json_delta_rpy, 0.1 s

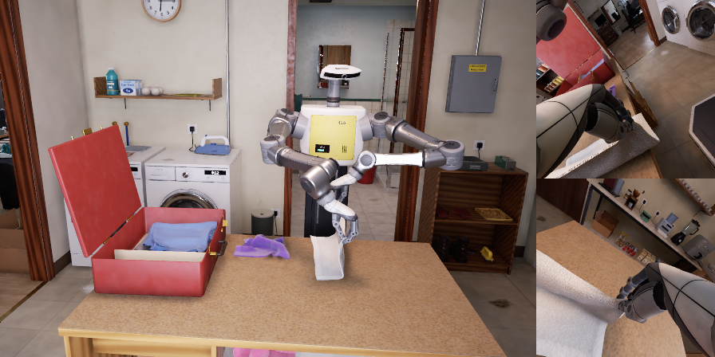R 775 12 147, 0 0 -100, 12 99 0, 0, tips 19 51 131, 28 63 136, 6 60 135, -11 55 131. L 423 15 146, 0 0 -100, -6 100 0, 0, tips 19 -52 131, 25 -60 135, 5 -58 134, -11 -50 129. Base. Camera 2141 -136 729, -96 -8 -27, -9 100 1

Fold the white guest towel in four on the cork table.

{"right": {"position": {"x": 0.7, "y": 1.5, "z": -2.4}}, "left": {"position": {"x": 0.4, "y": 0.4, "z": -1.7}}}
